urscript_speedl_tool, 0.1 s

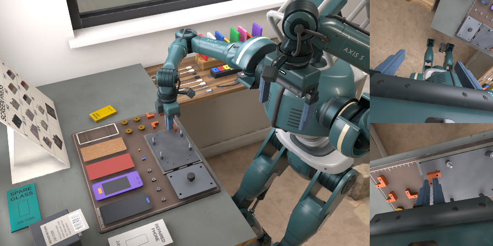R -72 883 1060, 0 100 0, 40 0 -92, 8. L 207 500 647, 0 100 0, -56 0 83, 110. Base. Camera 936, -1 64 77, 100 2 0

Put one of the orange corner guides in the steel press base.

speedl(in_tool([0.002, -0.004, 0.015, 0.00, 0.00, 0.04]), a=5) # right
rq_move(254) # right
speedl(in_tool([0.000, 0.000, 0.000, 0.00, 0.00, 0.00]), a=5) # left
rq_move(0) # left
set_base([0.000, 0.000, 0.00])
